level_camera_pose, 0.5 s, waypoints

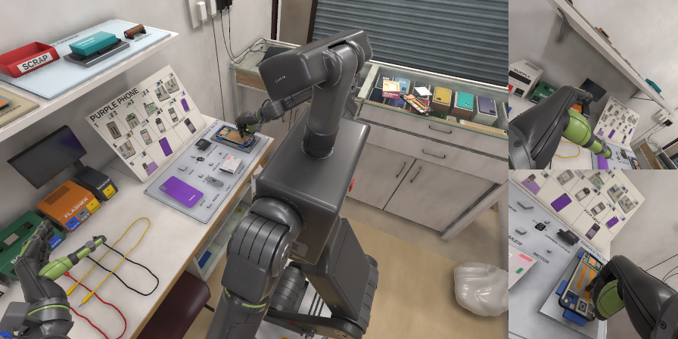R -60 742 863, -17 98 11, -87 -20 45, 0, tips 21 44 80, 17 47 124, 6 43 74, -10 40 67, -22 39 60. L -369 464 244, 19 17 97, 97 11 -21, 96, tips 15 12 123, 21 -106 124, 4 -106 125, -13 -107 122, -28 -104 102. Base. Camera 773, -1 75 66, 100 1 0
R485685466483598511413480545000t500500500i500500500m500500500r500500500l500500500 L408616311519517597597511479096t500500500i500500500m500500500r500500500l500500500 B500500500

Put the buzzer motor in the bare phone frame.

R481686465483598511413480545000t500501501i500501500
